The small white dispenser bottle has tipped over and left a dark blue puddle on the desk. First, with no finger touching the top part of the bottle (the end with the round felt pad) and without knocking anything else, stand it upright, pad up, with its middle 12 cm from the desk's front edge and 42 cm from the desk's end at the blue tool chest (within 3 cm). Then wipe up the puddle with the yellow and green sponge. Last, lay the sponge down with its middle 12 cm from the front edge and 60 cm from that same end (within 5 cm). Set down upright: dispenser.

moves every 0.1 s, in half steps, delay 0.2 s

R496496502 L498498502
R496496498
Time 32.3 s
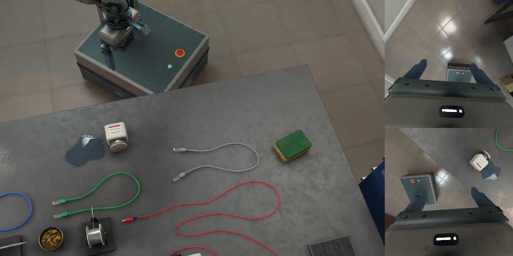C563 R458750436500600500447500415110e382646436 L634750541500600500447500415110e559715588

R495496484496504500500e496506502
R494496458492508500500e488518507
R491498426488514501500e481534513
R483500397486520501500e475548517
R474502371484528501500e471566523
R461506354482536503500e471584529
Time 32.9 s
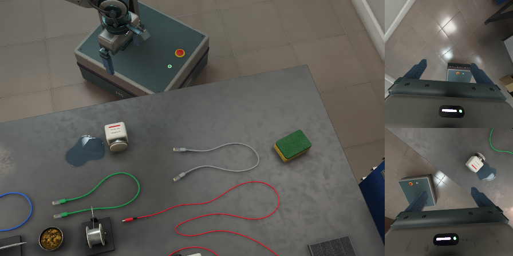C563 R458750428500600496443496418110e380650437 L634750541500600500447500415110e559715588

R449514348484542503500
R437524355490546504500
R428538369496548506500
R425554395506550508500
R433572425514550509500
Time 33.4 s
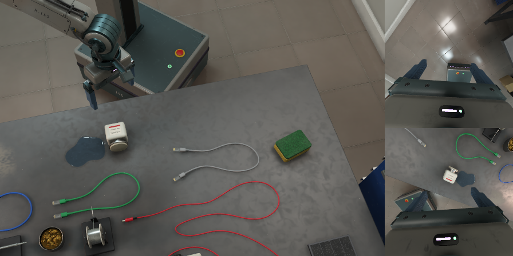C563 R451752400496599487425489435110e376664442 L634750540500600500447500415110e559715588

R448588460524546507500
R468598491530542507500
R491602520536536504500
R514598541540528504500 L500498504
R531590557542522502500
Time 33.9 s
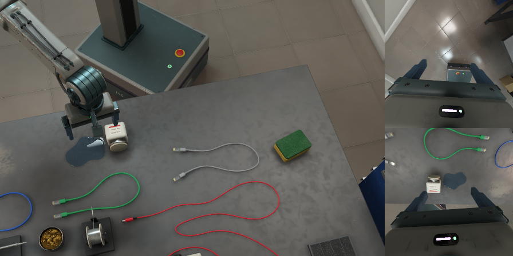C563 R438770384488599505407491465110e388697449 L634750540500600500447500415110e559715588

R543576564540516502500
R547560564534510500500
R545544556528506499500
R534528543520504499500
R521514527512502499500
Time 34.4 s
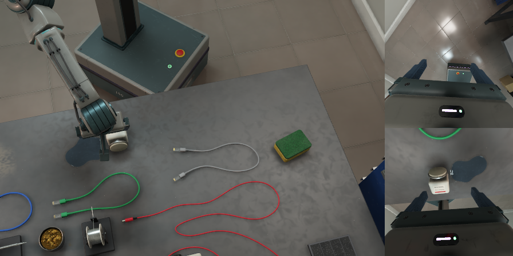C563 R445787395490593534403498476110e407712452 L634750541500600500447500415110e559715588

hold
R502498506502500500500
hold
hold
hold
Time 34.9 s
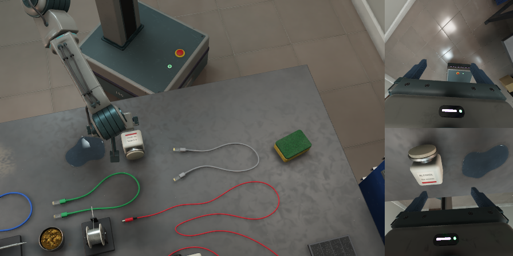C563 R448790399490591541403500477110e411714453 L634750541500600500447500415110e559715588

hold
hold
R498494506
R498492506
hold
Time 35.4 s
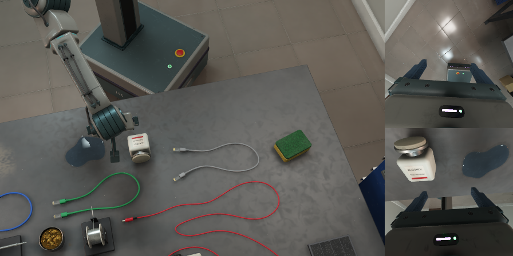C563 R448790399490591541403500477110e411714453 L634750541500600500447500415110e559715588

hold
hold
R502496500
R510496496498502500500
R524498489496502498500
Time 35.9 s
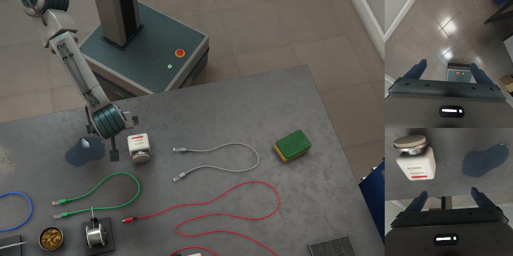C563 R448790400490591541403500477110e410714453 L634750541500600500447500415110e559715588

R543498480494502498500
R559498471492502498500
R567496467490502498500
R567496467490502498500
R557496473492502498500
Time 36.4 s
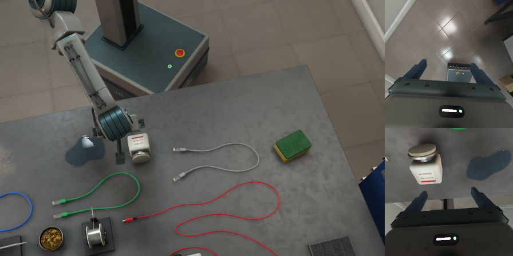C563 R455790396492592538402500479110e420715451 L634750541500600500447500415110e559715588

R543496480492502498500
R526496489
hold
hold
hold
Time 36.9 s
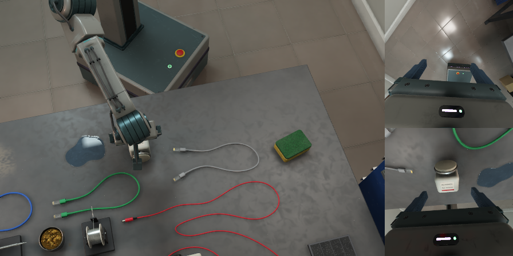C563 R465790391493594534402500480110e429714450 L634750541500600500447500415110e559715588

hold
R498512506500500500490
R496530508500500500477
R496550510
R496558510500500500474
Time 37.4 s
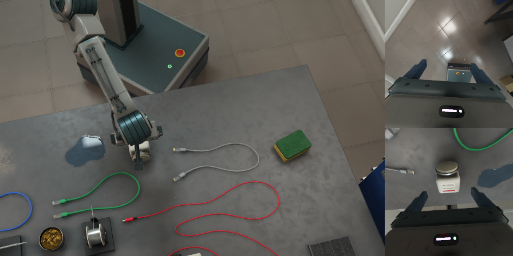C563 R466791391493594534402500480110e430714450 L634750541500600500447500415110e559715588

R498554508
R498544506
R500528506
hold
hold
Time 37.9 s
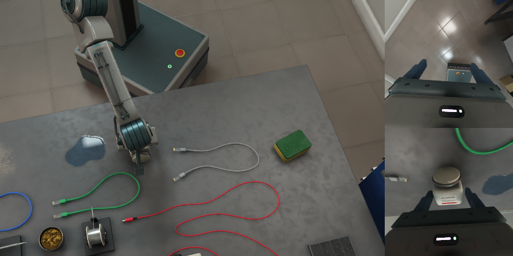C563 R465803392493594534402500480080e437714450 L634750540500600500447500415110e559715588

R498496502
hold
hold
hold
R500494504500500500496
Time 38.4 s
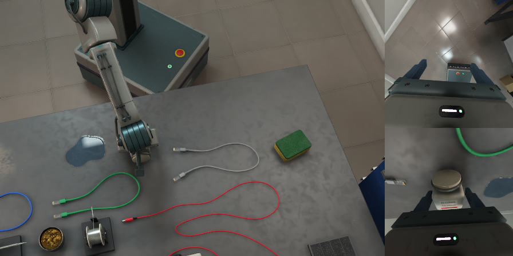C563 R465804392493594534402500480080e438714450 L634750541500600500447500415110e559715588

hold
hold
R498496504
hold
R498496504500500500496
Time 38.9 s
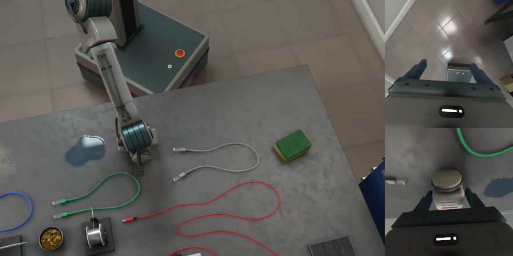C563 R465804392493594534402500480079e438714450 L634750541500600500447500415110e559715588

hold
R498496504500500500496
hold
R500496502498500500496
hold
